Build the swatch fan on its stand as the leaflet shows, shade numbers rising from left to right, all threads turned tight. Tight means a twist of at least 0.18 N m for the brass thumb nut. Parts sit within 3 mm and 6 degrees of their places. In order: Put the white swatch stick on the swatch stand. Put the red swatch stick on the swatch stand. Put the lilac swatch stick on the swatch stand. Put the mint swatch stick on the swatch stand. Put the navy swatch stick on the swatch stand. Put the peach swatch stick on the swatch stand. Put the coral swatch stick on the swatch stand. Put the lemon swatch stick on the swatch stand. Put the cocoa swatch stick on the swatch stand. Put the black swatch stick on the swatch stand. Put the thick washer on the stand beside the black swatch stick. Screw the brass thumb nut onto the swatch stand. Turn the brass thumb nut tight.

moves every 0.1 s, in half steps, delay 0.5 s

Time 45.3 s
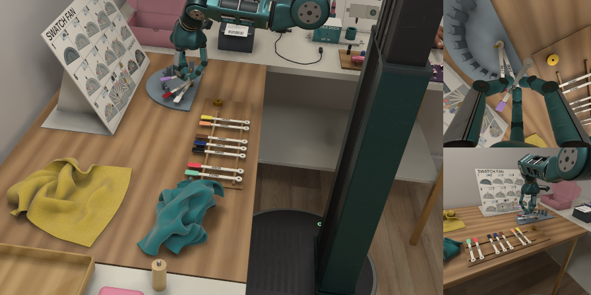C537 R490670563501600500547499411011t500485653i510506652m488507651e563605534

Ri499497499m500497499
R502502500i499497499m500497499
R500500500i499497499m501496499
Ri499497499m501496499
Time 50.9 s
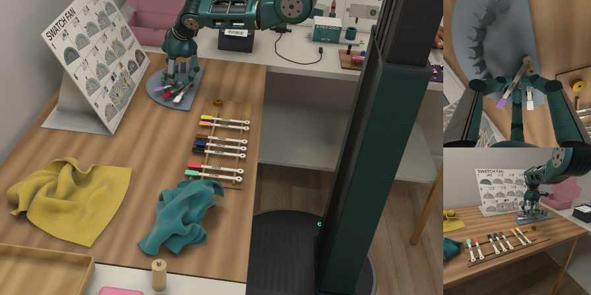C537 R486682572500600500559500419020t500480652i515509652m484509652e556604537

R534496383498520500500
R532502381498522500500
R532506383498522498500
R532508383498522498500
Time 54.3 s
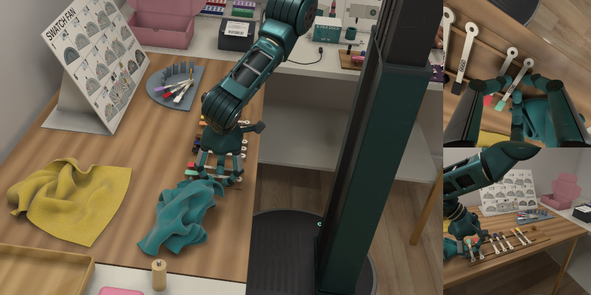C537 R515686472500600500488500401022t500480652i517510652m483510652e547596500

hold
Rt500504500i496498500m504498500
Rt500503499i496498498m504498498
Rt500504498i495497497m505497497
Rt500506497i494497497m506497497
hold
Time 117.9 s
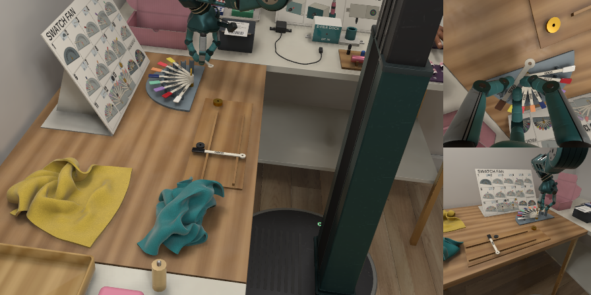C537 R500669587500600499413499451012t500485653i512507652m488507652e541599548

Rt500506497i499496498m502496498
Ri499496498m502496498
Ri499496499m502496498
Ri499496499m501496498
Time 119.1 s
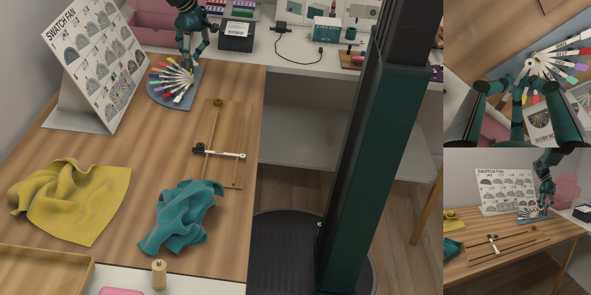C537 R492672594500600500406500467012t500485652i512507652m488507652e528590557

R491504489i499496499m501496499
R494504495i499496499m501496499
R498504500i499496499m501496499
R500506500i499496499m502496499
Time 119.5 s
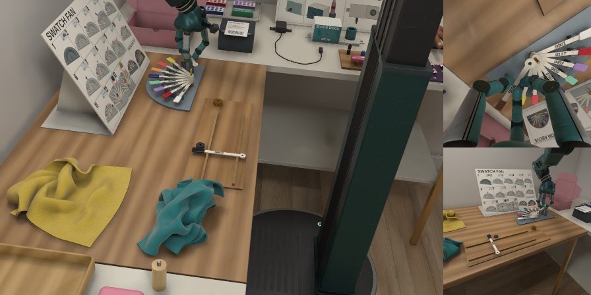C537 R491672593500600500406500467012t500485652i512507652m488507652e528590557

R500506500i499496499m502496499
R500506500i499496499m502496499
R500508500i499496499m502496498
Ri499496499m502496498
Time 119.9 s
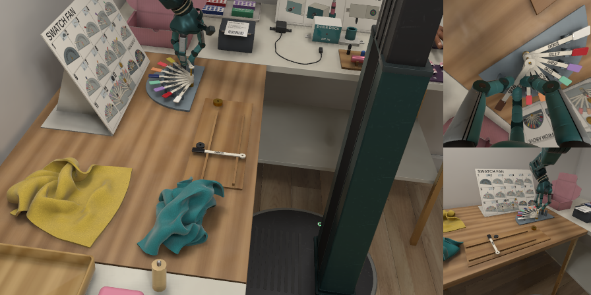C537 R489673591500600500406500466012t500485652i512507652m488507652e526589556

Ri499496499m502496498
Ri499496499m501496499
Ri499496499m501496499
Ri499496499m501496499
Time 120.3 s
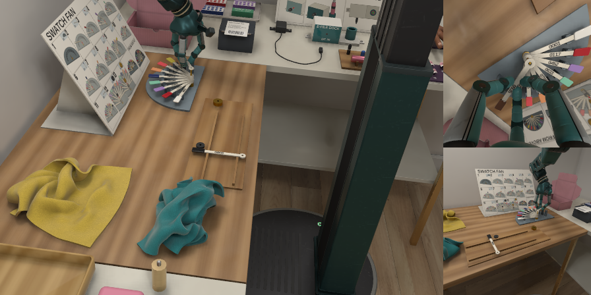C537 R489675591500600500406500466012t500485652i512507652m488507652e525588557

Ri499496499m502496499
Ri499496499m502496499
Ri499496499m502496498
R500502500i499496499m502496498
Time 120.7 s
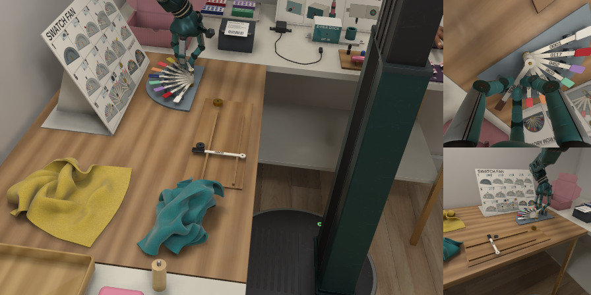C537 R489675591500600500406500466011t500485652i512507652m489507652e524588557

R500506500500498500500i499496499m502496498
R500512500i499496499m501496499
R500512498i499496499m501496499
Ri499496499m501496499
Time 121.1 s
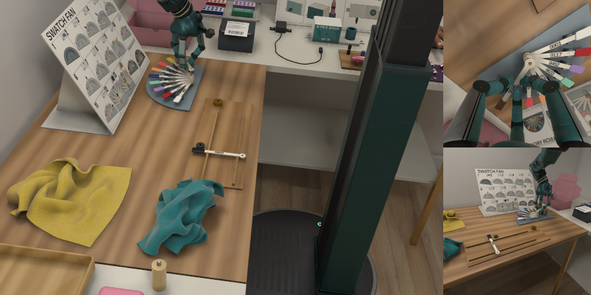C537 R489675591500600500406500466012t500485652i512507652m488507652e524588557

R500502500i499496498m502496498
R500502500i499496499m501496499
Ri499496499m501496499
Ri499496499m501496499
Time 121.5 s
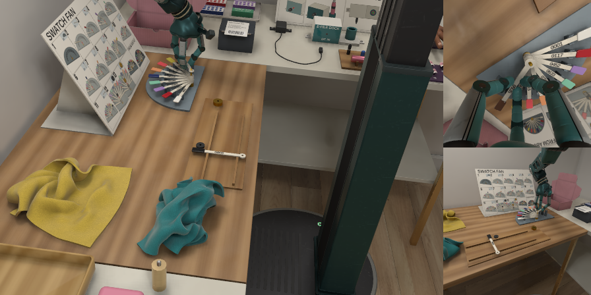C537 R489677591500600500406500465011t500485652i512507652m488507652e523586558

Rt500505498i499497499m501497499
Rt500502500i500499500m500499500
Rt500499500i501500500m499500500
Rt500499500i501501500m499501500
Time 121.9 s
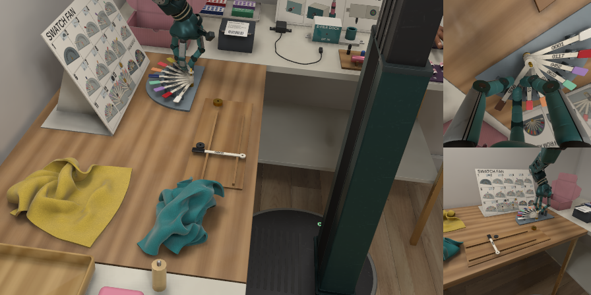C537 R489677591500600500406500465011t500485652i512507652m489507652e523586558

Rt500499499i502501500m498501500
Rt500498499i503502500m497502500
Rt500498499i504502500m496502500
Rt500498500i504502501m496502501
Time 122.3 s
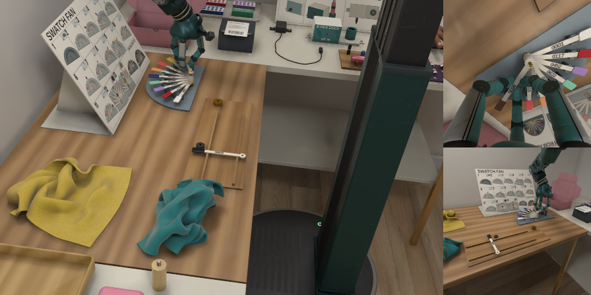C537 R489677591500600500406500465012t500485653i512507652m489507652e523586558

Rt500499500i503502501
Rm497502501
Ri502501501
Ri502501501
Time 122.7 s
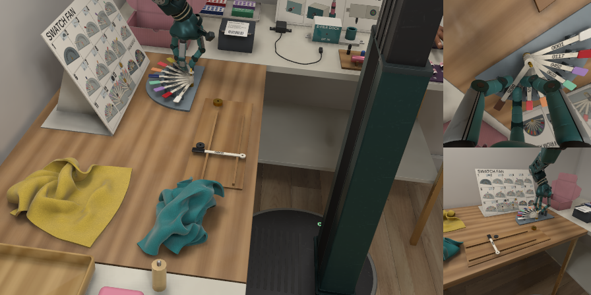C537 R489677591500600500406500465016t500482652i514508651m487507651e523586558

Rm498501501
R500498500
R500486498
R499472494500498500500i499500500
R501460474500490500500
R503456450500480500500
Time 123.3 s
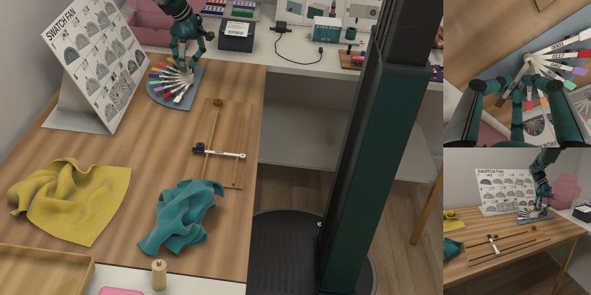C537 R489677591500600500406500465021t500481652i516509652m484509652e523586558

R514468419500468500500
R522484398500458500500
R531498390500454500500i501500500
R533506391498454500500
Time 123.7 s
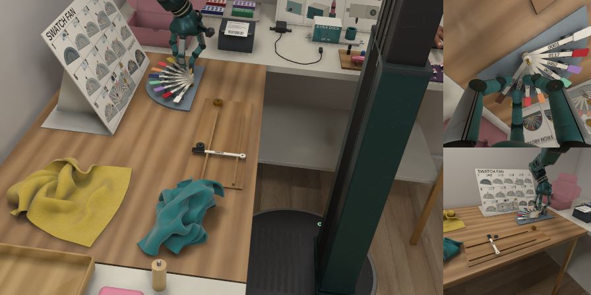C537 R488672589500600500407500462022t500481652i517510652m483510652e528591554

R535512391498456502500
R535514391498456502500
R537514391498458500500
R537514391498458500500
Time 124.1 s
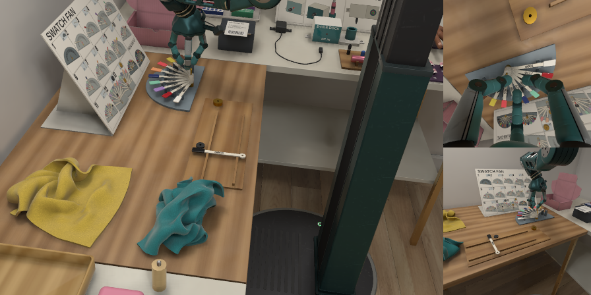C537 R492667572499600500419500441022t500481652i516509652m483510652e538598543

R535516389496458502500
R535516389496460502500
R537516389496462502500
R537516389496464502500
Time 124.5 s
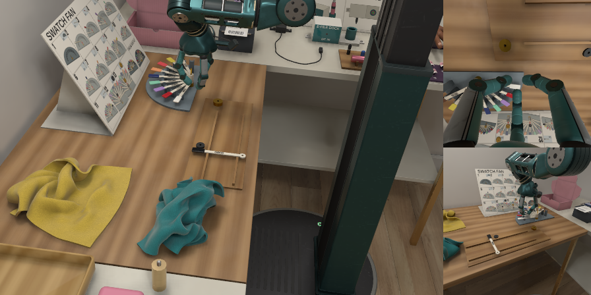C537 R499669548499600500443499418022t500481652i517510652m483510652e554604533

R539518389498470500500
R536518395500478498500
R530518415500490498500
R523520434502502496500
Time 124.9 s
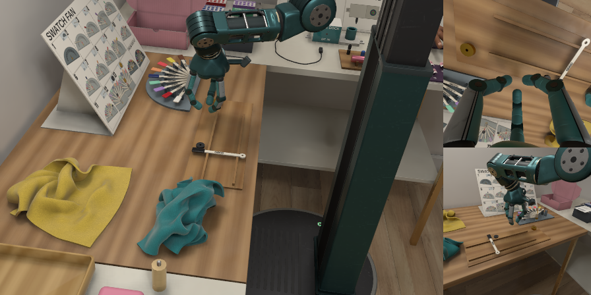C537 R508673521498600498474498404022t500481652i517510652m483510652e565605530

R514522461
R506520484
R502512498500502500500
hold
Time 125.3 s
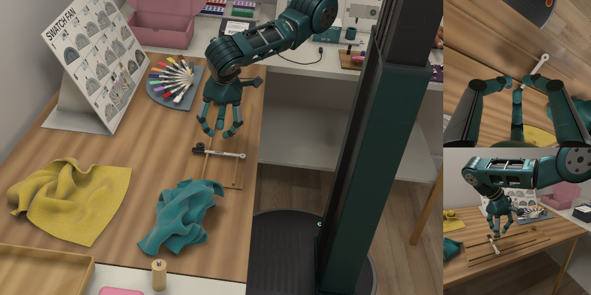C537 R515676501499600499490499401022t500481652i517510652m483510652e564605527

hold
hold
hold
hold
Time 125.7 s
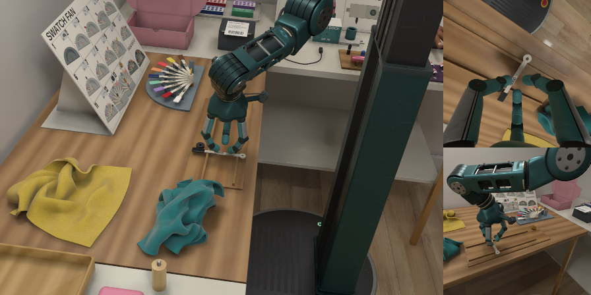C537 R518680494500600500488500401022t500481652i517510652m483510652e560604522

hold
R500514500
R498526498
R498528498
R500522500
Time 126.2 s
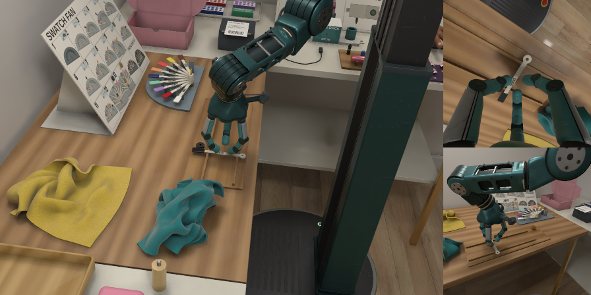C537 R518680494500600500487500401022t500481652i517510652m483510652e560604522

R500512500
R500504500
hold
hold
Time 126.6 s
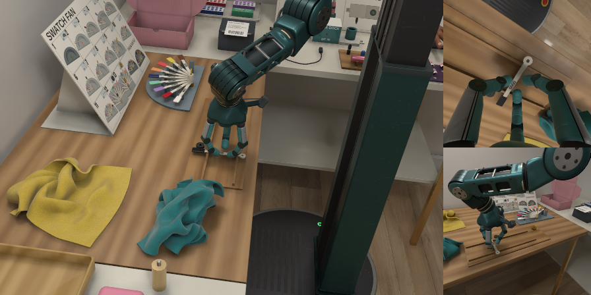C537 R518684494500600500487500401022t500481652i517510652m483510652e559604521

Rt500502500i498499500m502499500
Rt500504500i496498500m504498500
Rt500504500
Rt500504500i496498500m504498500
Rt500502499i497498498m504498498
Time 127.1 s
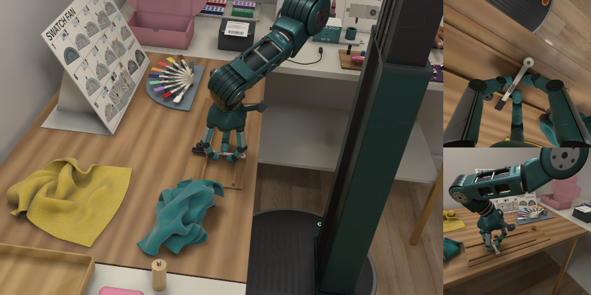C537 R518686494500600500487500401022t500481652i517510652m483510652e558604520

Rt500503498i495497497m505497497
hold
Rt500505498i496498498m505497498
Ri496498499
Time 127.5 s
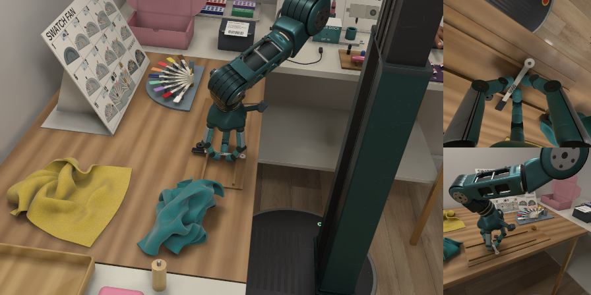C537 R518686494500600500487500401016t500484652i514508652m486508653e559604520

hold
Rm503498499
R500498500
R500484500
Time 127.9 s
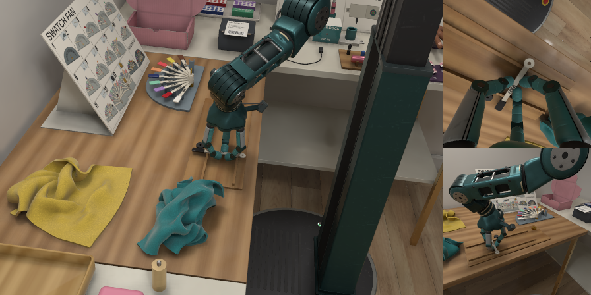C537 R518686494500600500487500401012t500484652i511507651m489507651e559604520

R499470506498498500500
R493464527496496502500
R489462555496498504500
R486468585498510502500
